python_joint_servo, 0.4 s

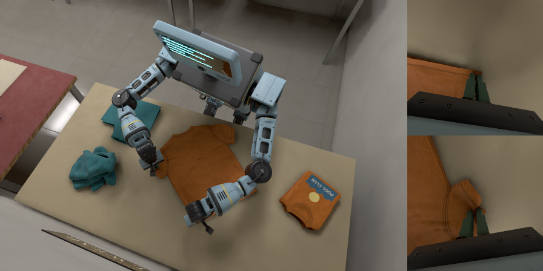R joints 105 26 -81 90 -104 92 4, 538 -106 15, 0 1 -100, 86 -51 0, 9. L joints 106 25 -75 60 74 -91 -88, 650 224 15, 0 0 -100, 86 -51 0, 4. Torso joints 364. Base. Camera 769 366 1239, -38 -25 -89, -51 86 -3
right.servo_j([1.829, 0.449, -1.409, 1.577, -1.807, 1.606, 0.073])
right.gripper.move(0.009)
left.servo_j([1.845, 0.440, -1.305, 1.049, 1.299, -1.589, -1.531])
left.gripper.move(0.004)
torso.move(0.364)
base.move(0.000, 0.000, 0.000)

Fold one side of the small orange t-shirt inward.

right.servo_j([1.825, 0.447, -1.413, 1.571, -1.811, 1.604, 0.070])
left.servo_j([1.842, 0.436, -1.307, 1.040, 1.299, -1.586, -1.536])
left.gripper.move(0.000)
